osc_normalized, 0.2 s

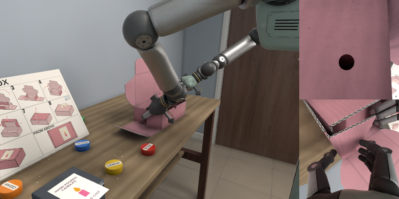R 538 -68 99, 58 55 -60, -13 79 59, 57, tips 0 -42 145, 23 34 147, 0 32 147, -23 32 147. L 551 137 33, 75 -2 -67, -6 99 -10, 0, tips 0 6 141, 23 -11 146, 0 -8 145, -23 -5 144. Base. Camera -56 865 423, 59 -75 -30, -78 -63 2

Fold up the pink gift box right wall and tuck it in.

[0.006, 0.011, -0.028, -0.211, -0.077, -0.084, 0.24, 0.000, 0.004, 0.000, 0.000, -0.008, 0.001, 0.000, -0.006, 0.002, 0.000, -0.006, 0.002, 0.000, 0.000, 0.000, 0.000, 0.000, 0.000, 1.00, 0.000, 0.000, 0.000, 0.000, 0.000, 0.000, 0.000, 0.000, 0.000, 0.000, 0.000, 0.000, 0.000, 0.000, 0.000]
